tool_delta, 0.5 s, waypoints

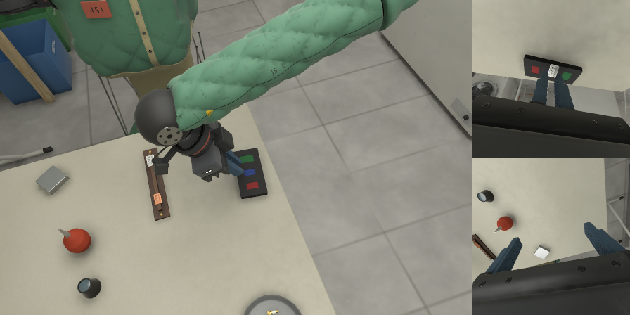R -506 428 159, 0 100 0, -99 0 -17, 110. L -44 564 325, 46 89 8, -16 0 99, 13. Camera 609, -6 85 52, 100 8 0

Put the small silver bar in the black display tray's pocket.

R500499499500500500500 L474501529501500500496
